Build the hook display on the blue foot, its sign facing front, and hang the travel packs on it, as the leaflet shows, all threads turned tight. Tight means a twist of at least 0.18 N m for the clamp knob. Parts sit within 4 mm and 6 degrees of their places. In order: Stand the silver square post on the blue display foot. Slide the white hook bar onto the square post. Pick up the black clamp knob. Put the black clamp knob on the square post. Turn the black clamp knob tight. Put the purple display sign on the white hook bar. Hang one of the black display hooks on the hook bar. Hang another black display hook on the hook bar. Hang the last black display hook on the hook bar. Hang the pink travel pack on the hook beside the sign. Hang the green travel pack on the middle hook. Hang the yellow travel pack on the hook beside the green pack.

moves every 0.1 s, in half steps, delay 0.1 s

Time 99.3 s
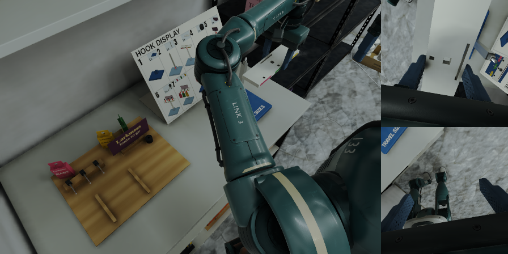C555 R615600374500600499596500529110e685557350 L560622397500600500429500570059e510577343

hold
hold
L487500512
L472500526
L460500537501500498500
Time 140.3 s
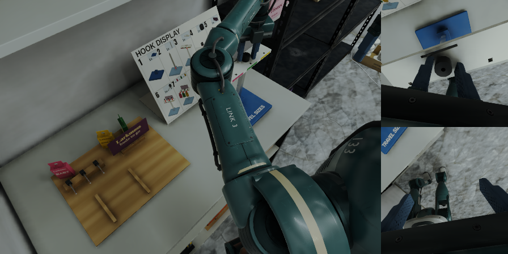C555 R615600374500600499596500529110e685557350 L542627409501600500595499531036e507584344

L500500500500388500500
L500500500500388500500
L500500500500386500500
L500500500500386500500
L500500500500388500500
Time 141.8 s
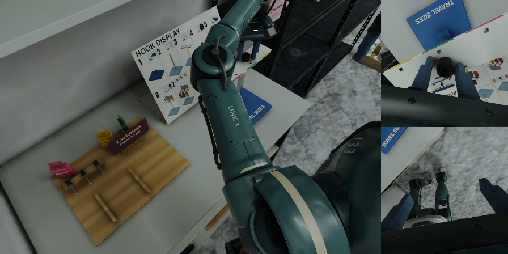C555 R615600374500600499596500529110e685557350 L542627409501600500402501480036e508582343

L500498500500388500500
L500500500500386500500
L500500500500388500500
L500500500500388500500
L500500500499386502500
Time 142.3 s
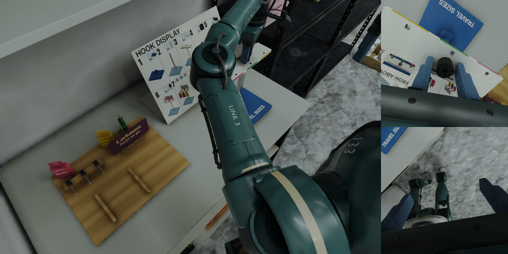C555 R615600374500600499596500529110e685557350 L542627409501600500465500406036e507581343

L500500500499386502500
L500500500500392500500
L500500500502410501500
L500500500500434500500
L500500500500464500500
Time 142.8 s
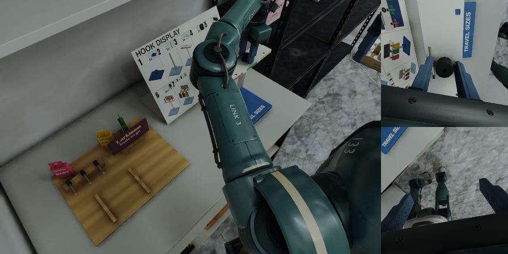C555 R615600374500600499596500529110e685557350 L542627409500600500552500415036e508580343

hold
hold
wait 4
L500502500
hold
hold
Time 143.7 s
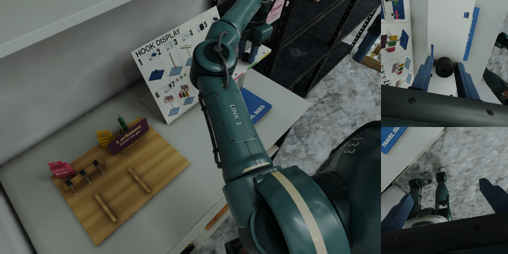C555 R615600374500600499596500529110e685557350 L542627409501600500561500421036e508580343

hold
L500500500500506500464
L500500500500512500500
L500500500500518500500
L500500500500528500500
L500500500500548500500
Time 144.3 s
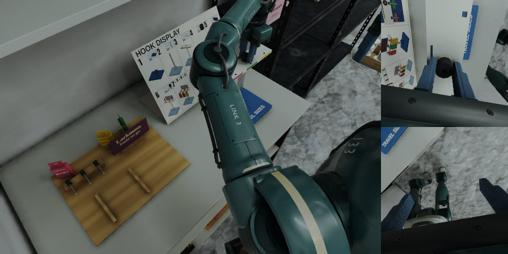C555 R615600374500600499596500529110e685557350 L542627409500600500555500416026e508580343

L500500500500570500500
L500500500500590500500
L500500500500600500500
L500500500500606500500
L500500500500608500500
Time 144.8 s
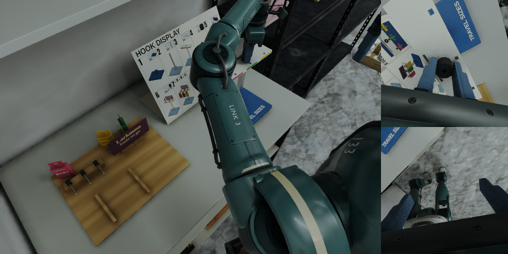C555 R615600374500600499596500529110e685557350 L542627409500600500492500400026e507581343

L500500500500610500500
L500500500500608500500
L499500502500608500500
L499500502500608500500
L500500500500608500500
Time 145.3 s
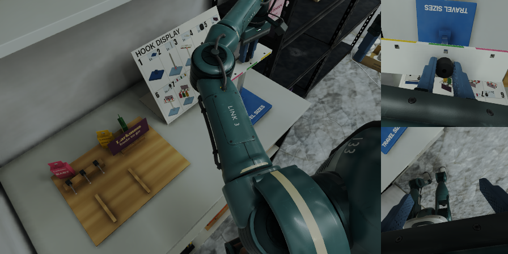C555 R615600374500600499596500529110e685557350 L542627409500600500414500450026e507582343

L500500500500608500500
L500500500500608500500
L500500500500606500500
L502498501500608500500
L502498501500608500500
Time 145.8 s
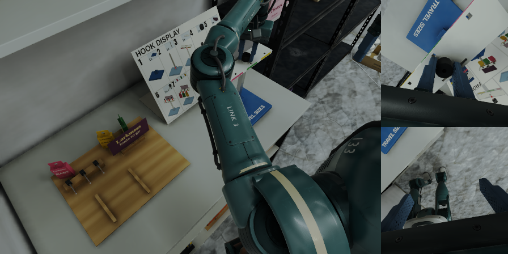C555 R615600374500600499596500529110e685557350 L542627409500600500409500542026e507583343

L500498500500608500500
L500498500500610500500
L500498500500608500500
L500498500500608500500
L500498500500608500500
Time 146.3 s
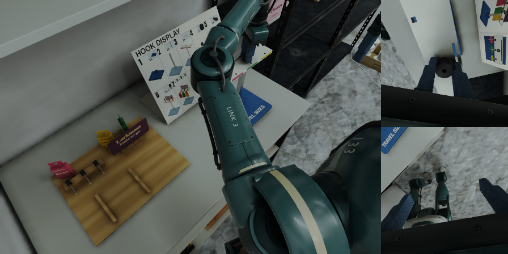C555 R615600374500600499596500529110e685557350 L542627409500600500483500599026e507584343

L500498500498608499500
L500498500498606499500
L500498500500608500500
L501498498500610500500
L501498498500608500500
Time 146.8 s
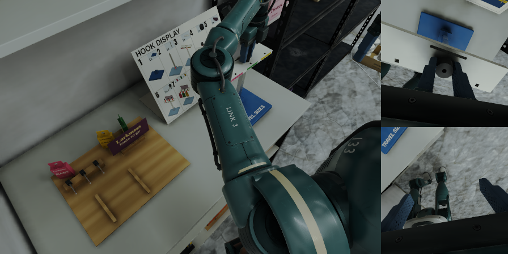C555 R615600374500600499596500529110e685557350 L542628409500600500571500570026e507584344

L500498500500608500500
L500498500498606499500
L500498500500586500500
L501498498500564500500
L500498500500536500500
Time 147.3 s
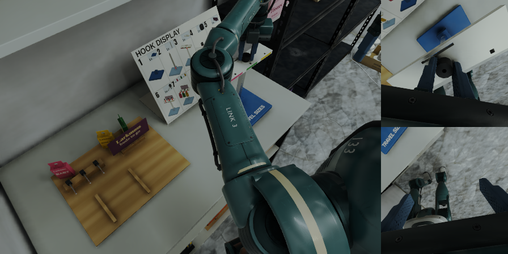C555 R615600374500600499596500529110e685557350 L542628409500600500599500487026e507585344

L500498500
hold
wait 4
L500496500
hold
hold
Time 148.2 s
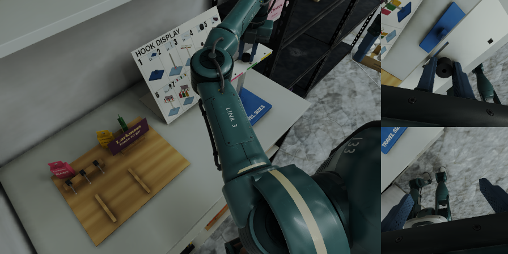C555 R615600374500600499596500529110e685557350 L542628409500600500596500472026e507585344

L501498498
L501498498500496500510
L500498500500478500500
L500498500500454500500
L500502500500424500500
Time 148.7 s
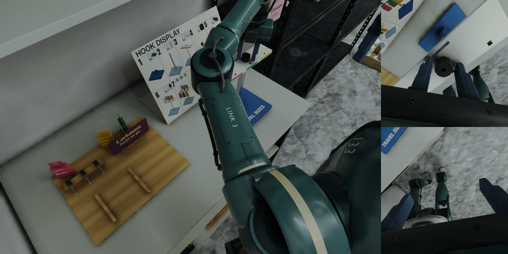C555 R615600374500600499596500529110e685557350 L542627409500600500598500482036e508584344

L500502500500402500500
L498500499500392500500
L500500500500390500500
L500500500500388500500
L500500500500388500500
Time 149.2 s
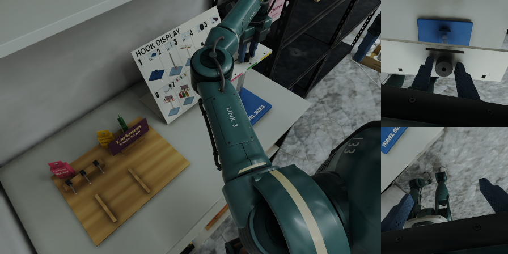C555 R615600374500600499596500529110e685557350 L542627409501600500576500565036e507584344

L500500500500388500500
L500500500502388501500
L500500500502388501500
L500500500500388500500
L500500500500388500500
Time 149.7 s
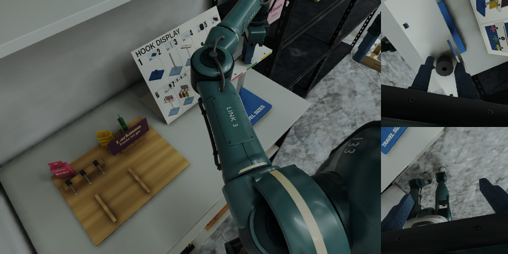C555 R615600374500600499596500529110e685557350 L542627409500600500485500599036e507584343

L500500500500388500500
L500500500500390500500
L500500500500390500500
L500500500500386500500
L500500500502388501500
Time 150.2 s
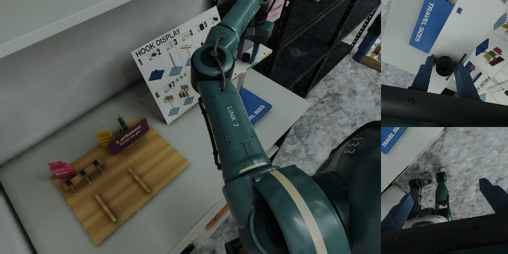C555 R615600374500600499596500529110e685557350 L542627409501600500409501541036e507583343

L500500500502388501500
L500500500500390500500e501490498
L500500500500388500500
L500500500500388500500
L500500500500388500500
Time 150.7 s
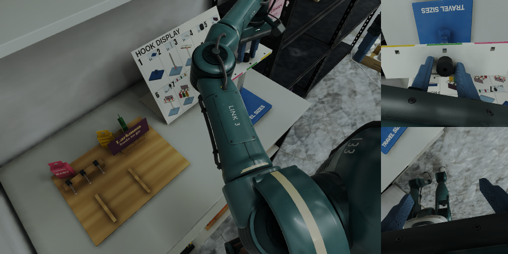C555 R615600374500600499596500529110e685557350 L542627409500600500416500445036e507582343

L500500500500388500500
L500500500500388500500
L500500500500388500500
L500500500500388500500
L500500500500392500500
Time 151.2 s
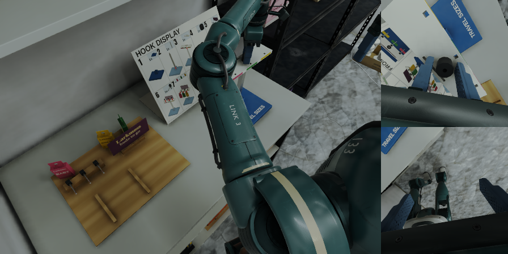C555 R615600374500600499596500529110e685557350 L542627409501600500501500400036e508581343

L500500500500410500500
L500498500500434500500
L500498500500464500500
hold
hold
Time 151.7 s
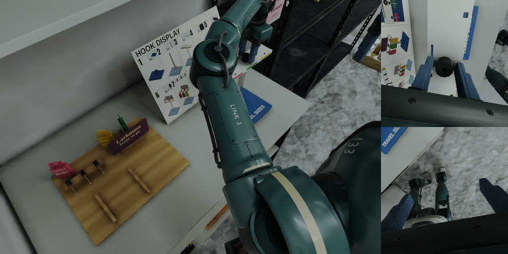C555 R615600374500600499596500529110e685557350 L542627409501600500557500418036e508580343

hold
hold
L500502500
hold
L500502500
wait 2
L500500500500504500464
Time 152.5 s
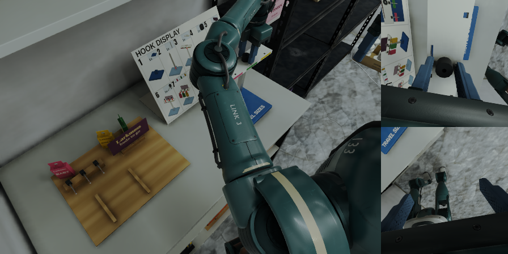C555 R615600374500600499596500529110e685557350 L542627409501600500557500418036e508580343

L500500500500512500500
L500500500500520500500
L500500500500528500500
L500500500500550500500
L500500500500574500500
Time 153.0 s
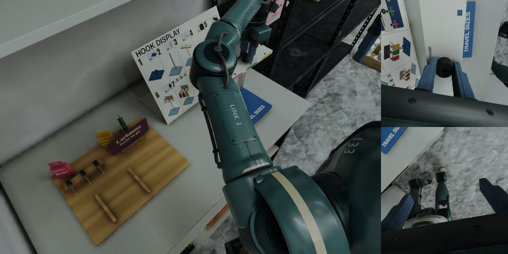C555 R615600374500600499596500529110e685557350 L542627409501600500542500409026e508580343

L500500500500596500500
L500500500500608500500
L500500500500614500500
L499500502500616500500
L499500502500616500500
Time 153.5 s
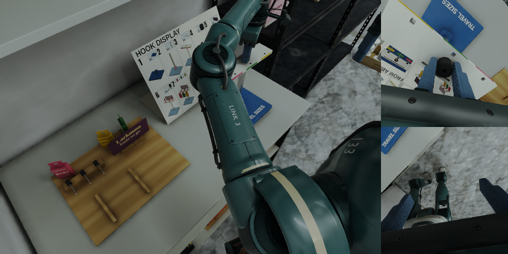C555 R615600374500600499596500529110e685557350 L542627409501600500455500411025e508581343

L500500500500614500500
L500500500500616500500
L500500500500616500500
L502500501500614500500
L502500501500616500500
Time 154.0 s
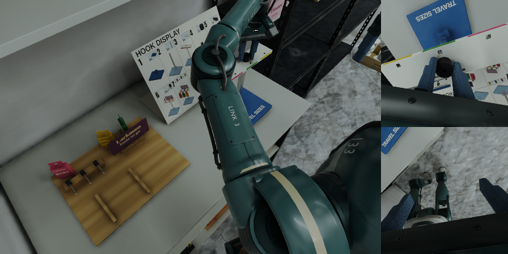C555 R615600374500600499596500529110e685557350 L542627409500600500400500492025e508582343

L502500501500616500500
L500500500501616498500
L500500500501616498500
L500500500500616497500
L502500501498614499500
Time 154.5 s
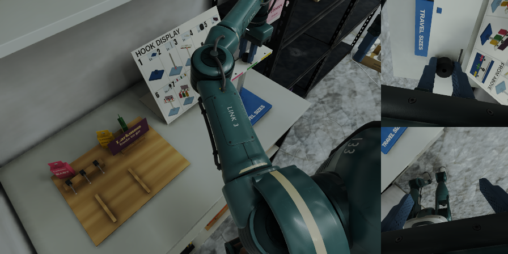C555 R615600374500600499596500529110e685557350 L542627409500600500442500582025e507583343

L502500501498616499500
L501500498498614499500
L501500498500614497500
L501500498498614499500
L500500500498616499500
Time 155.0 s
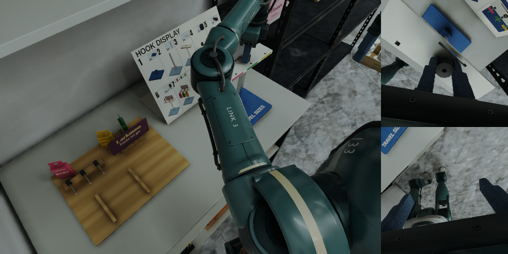C555 R615600374500600499596500529110e685557350 L542627409500600500540500592025e507584343

L500500500498616499500
L500500500498616499500
L501500498498614499500
L501500498500612500500
L501500498500592500500
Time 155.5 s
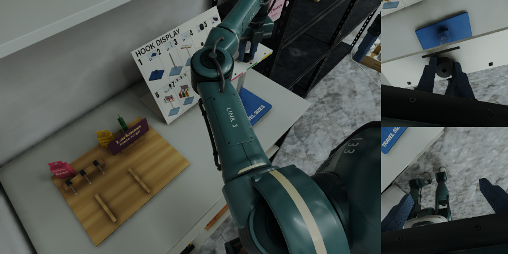C555 R615600374500600499596500529110e685557350 L542627410500600500599500514025e508585344

L500500500498568499500
L500498500498538499500
hold
L501498498500502500500
hold
